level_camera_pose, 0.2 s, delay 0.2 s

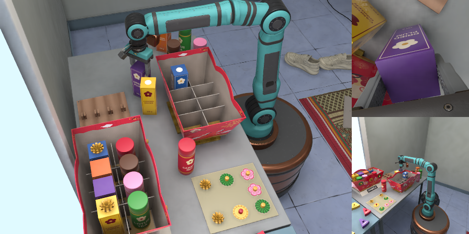R -147 1048 1134, 0 100 0, -86 0 52, 63. Base. Camera 1188, 0 77 64, 100 -1 0
R463762534500600500414500552063 B500500500

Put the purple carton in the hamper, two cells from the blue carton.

R463762534500600500414500552058
